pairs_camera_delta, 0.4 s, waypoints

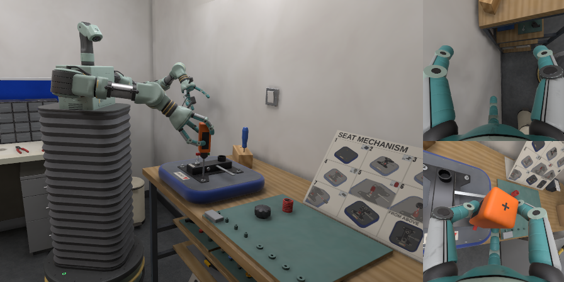R -22 -14 1100, 76 61 22, 14 17 -97, 45, tips 0 -36 145, 27 15 146, -20 15 146. L -94 -231 1820, 45 88 -14, -57 17 -80, 142, tips 0 82 147, 71 -41 147, -71 -41 147. Base. Camera 479, 3 -97 -24

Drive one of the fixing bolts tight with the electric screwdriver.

R: position x=+0 y=+4 z=-2 rotation rx=+0.0 ry=+1.3 rz=+0.3 grip=-15 thumb thumb_x=+1 thumb_y=+28 thumb_z=-11 index index_x=-19 index_y=-22 index_z=-13 middle middle_x=+1 middle_y=-22 middle_z=-6 | L: position x=+0 y=+0 z=+0 | base forward=+0 left=+1 turn_left=+0.0
